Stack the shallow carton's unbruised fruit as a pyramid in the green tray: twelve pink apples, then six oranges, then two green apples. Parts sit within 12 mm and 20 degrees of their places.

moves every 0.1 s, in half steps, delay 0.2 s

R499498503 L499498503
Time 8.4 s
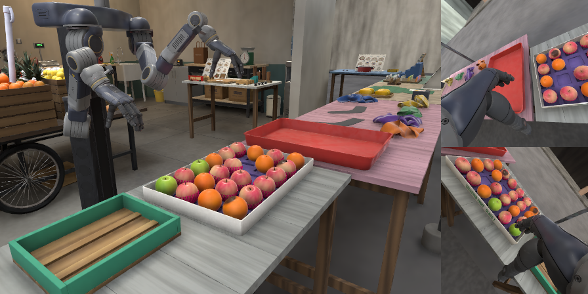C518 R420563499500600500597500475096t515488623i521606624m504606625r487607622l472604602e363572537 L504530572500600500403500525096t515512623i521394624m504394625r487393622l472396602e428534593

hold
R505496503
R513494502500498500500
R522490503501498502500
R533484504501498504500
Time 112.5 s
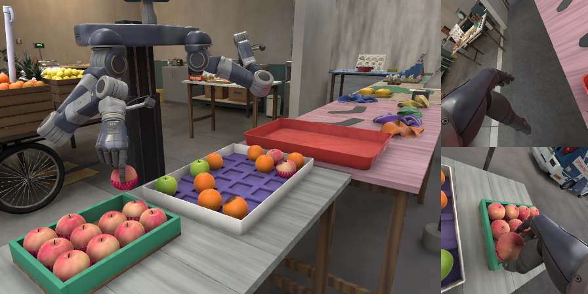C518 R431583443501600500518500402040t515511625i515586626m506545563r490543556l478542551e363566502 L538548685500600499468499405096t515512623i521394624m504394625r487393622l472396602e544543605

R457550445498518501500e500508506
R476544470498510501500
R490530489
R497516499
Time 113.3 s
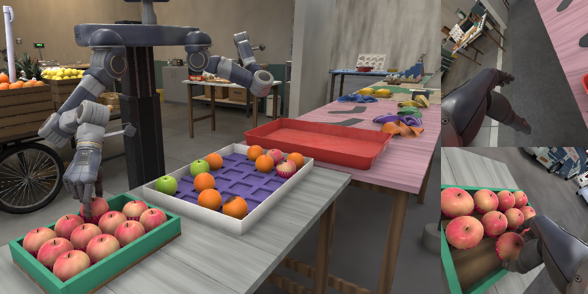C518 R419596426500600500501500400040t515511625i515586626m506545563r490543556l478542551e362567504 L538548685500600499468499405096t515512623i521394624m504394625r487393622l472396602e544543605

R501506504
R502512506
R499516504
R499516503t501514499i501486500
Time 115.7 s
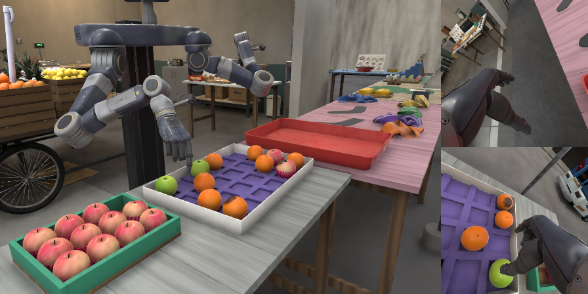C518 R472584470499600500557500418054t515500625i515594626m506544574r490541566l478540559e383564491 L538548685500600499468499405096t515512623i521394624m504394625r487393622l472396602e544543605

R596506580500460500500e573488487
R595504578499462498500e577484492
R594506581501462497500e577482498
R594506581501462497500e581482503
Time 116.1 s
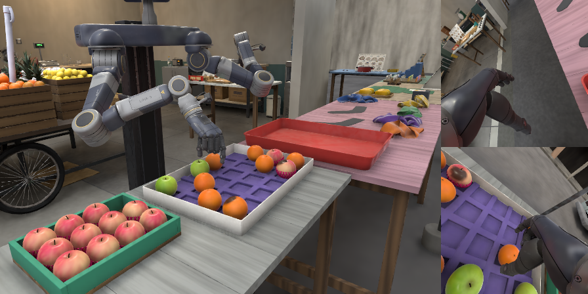C518 R494586488499600500579500439054t515500625i515594626m506544574r490541566l479539560e398562487 L538548685500600499468499405096t515512623i521394624m504394625r487393622l472396602e544543605

R595504578501464497500e585480508
R595504578499466498500e587478514
R595506578499468498500e587476522
R595506578501468497500e588476530
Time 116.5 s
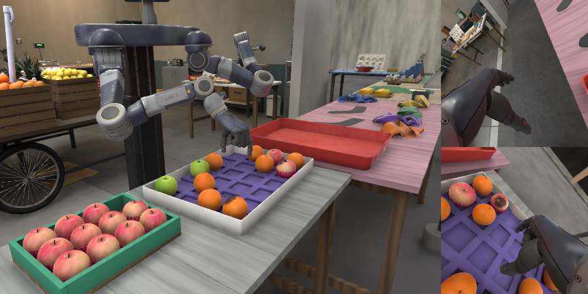C518 R515587505499600500593501463054t515500625i515594626m506544574r490541566l479539560e417557488 L538548685500600499468499405096t515512623i521394624m504394625r487393622l472396602e544543605

R594504577501470497500e586474539
R592504575499474498500e585474548
R580504566499480498500e575474549
R566502554501484497500
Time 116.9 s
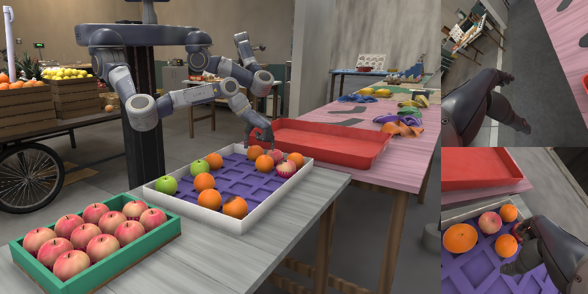C518 R536589523499600500599501486054t515500625i515594626m506544574r490541566l479539560e436551495 L538548685500600499468499405096t515512623i521394624m504394625r487393622l472396602e544543605

R547500535
R528500520499498498500
R511500507499500498500
hold
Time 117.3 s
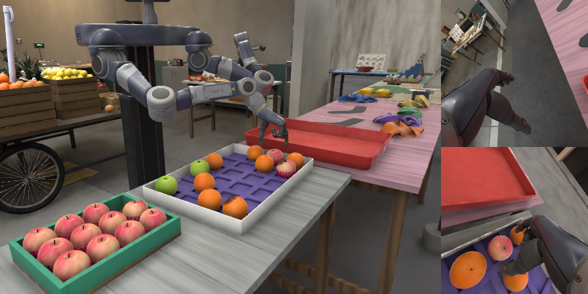C518 R550590534499600500600501496054t515500625i515594626m506544574r490541566l479539560e450546505 L538548685500600499468499405096t515512623i521394624m504394625r487393622l472396602e544543605

hold
hold
R496502499501500496500t500502500i500498500
R494510500501500491500t500504500i500496500l500500499
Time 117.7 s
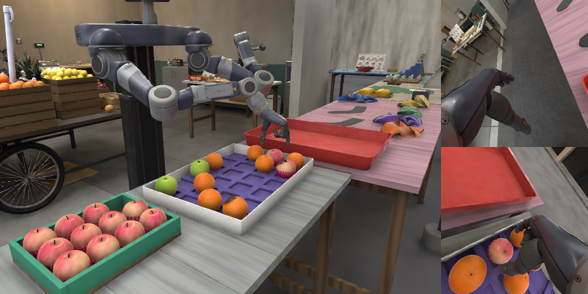C518 R551590535500600500600500496054t515500625i515594626m506544574r490541566l479539560e451546506 L538548685500600499468499405096t515512623i521394624m504394625r487393622l472396602e544543605

R491520497503500484500t500502500i500498500l500501500
R489530497506500479500t500505500i500495500m500500499l500501499
R491538499505500484500t500499500i500501500m499500500l500500501
R496544501503500489500m500500501
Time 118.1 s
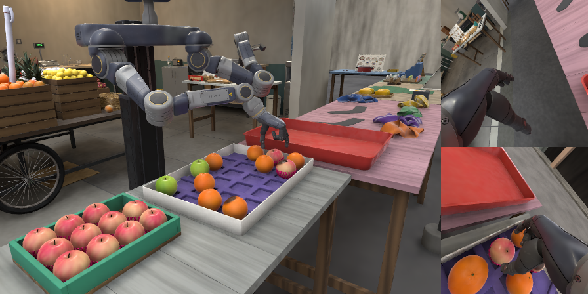C518 R550593534508600502600492496050t515503625i515591626m506544574r490541566l479539559e448550505 L538548685500600499468499405096t515512623i521394624m504394625r487393622l472396602e544543605

R499536503m500500501e490516503
R498522501501500497500t500503500i500497500
R499508498t500510500i500490500
Rt500510500i500490500
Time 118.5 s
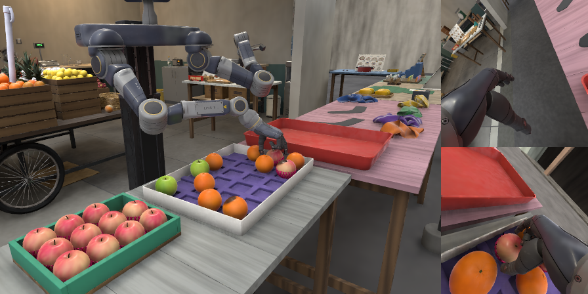C518 R550602535515599504599485496051t515502625i515591626m506543575r490541566l479539560e443557504 L538548685500600499468499405096t515512623i521394624m504394625r487393622l472396602e544543605

Rt500510500i500490500l500500499
Rt500504500i501496500m500500499
Rt500511500i501489500m500500497r500500497l501500497
R498496501t501518499i502483499
R496484501m500500497r500500497l501501497
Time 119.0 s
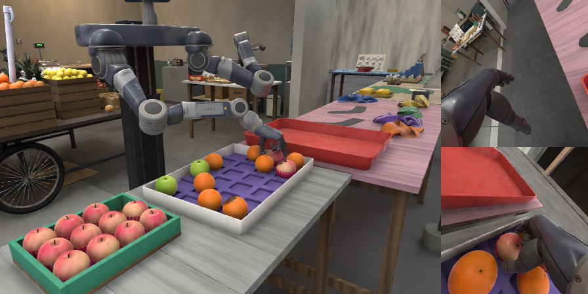C518 R550602534516599504599484496042t515507625i515585626m506544574r490541566l478539559e443557504 L538548685500600499468499405096t515512623i521394624m504394625r487393622l472396602e544543605

R496468499t501519498i501482498m500500497r500500497l501501497
R487438492500504500500m500500497
R474416483501510502500m500500497r500500497l500500498
R450410464501516502500m500500497r500500497l500500498e477478461
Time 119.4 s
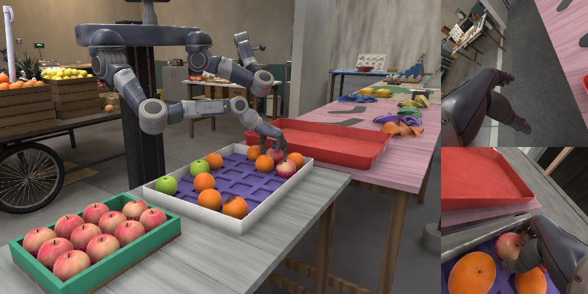C518 R550599534516599504599484495041t515508625i516585626m506544571r490541562l479540556e443556504 L538548685500600499468499405096t515512623i521394624m504394625r487393622l472396602e544543605

R427420444501522502500e457486453
R408446429501528504500m500500497r500501497l500501498e437502455
R397470422502532506500e425516463
R394488419502532506500m500500497e417524470
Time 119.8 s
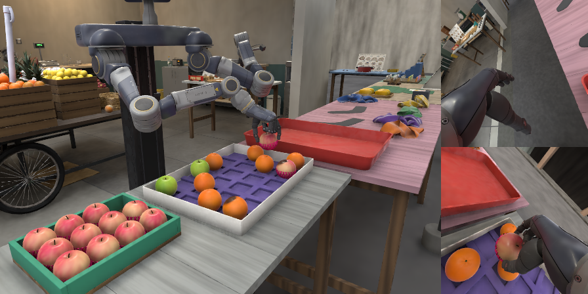C518 R540582527515599503598485484041t515508625i515584626m506544567r490540559l479540553e437553496 L538548685500600499468499405096t515512623i521394624m504394625r487393622l472396602e544543605

R392500420502534506500m500501498r499501499l500501499e415526477
R392504420502536506500e415526485
R393502417502538506500e416524494
R393502417502538506500e418522499
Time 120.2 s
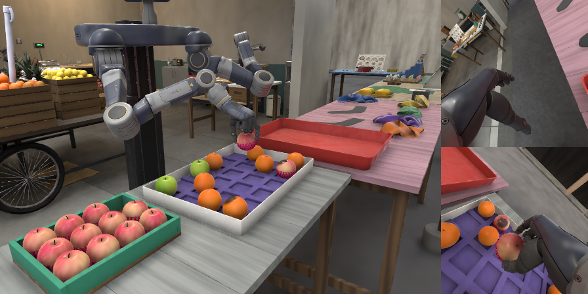C518 R518578509513599501591488460041t515508625i515584626m506544564r490542557l479541552e419558489 L538548685500600499468499405096t515512623i521394624m504394625r487393622l472396602e544543605

R392504420502538506500e420520505
R392504420504540505500e423516508
R393502417502540506500e428514511
R393504417502540508500e432512516
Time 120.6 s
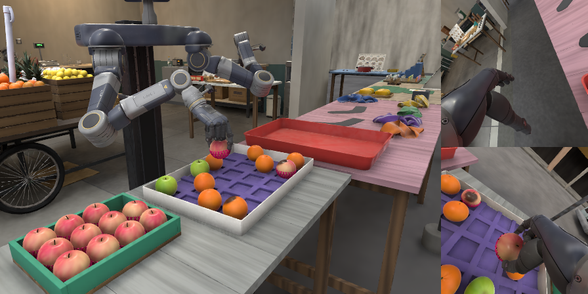C518 R495579491510599499577492436041t515508625i515584626m506545563r490542557l478542551e400563489 L538548685500600499468499405096t515512623i521394624m504394625r487393622l472396602e544543605

R391502418502538508500e435508519
R391502418502538506500e437506520
R394502419501536504500e442506521
R394504419502534506500e445502520
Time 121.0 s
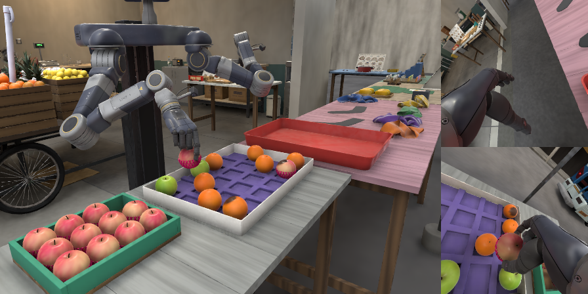C518 R472579473506600499555496416041t515508625i515584626m506545563r490542557l478542551e384566493 L538548685500600499468499405096t515512623i521394624m504394625r487393622l472396602e544543605

R394506419502532506500e452500520
R396516420501530504500e456504525
R402530425501528504500e461508529
R419548440501524504500e473514534
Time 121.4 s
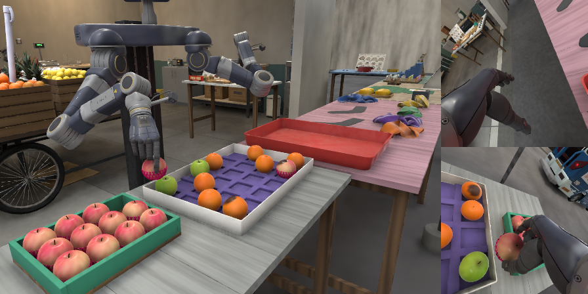C518 R449581454502600499531499405041t515508625i515584626m506545563r490542557l478542551e372567498 L538548685500600499468499405096t515512623i521394624m504394625r487393622l472396602e544543605

R442560458501518502500e484518535
R470552478e492518528
R489536493498504501500e499514517
R498516501
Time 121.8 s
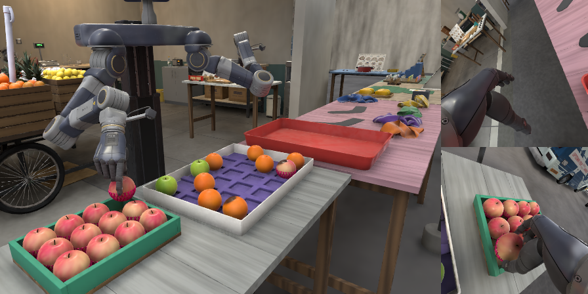C518 R431591441501600501514500401041t515508625i515584626m506545563r490542557l478542551e366570505 L538548685500600499468499405096t515512623i521394624m504394625r487393622l472396602e544543605

hold
R499498503
hold
hold
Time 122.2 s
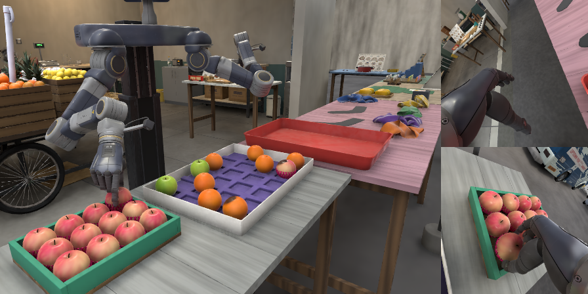C518 R430596440500600500512500401041t515508625i515584626m506545563r490542557l478542551e365572508 L538548685500600499468499405096t515512623i521394624m504394625r487393622l472396602e544543605

hold
hold
R501498502
hold
R499498503
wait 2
R499506503
R499514503
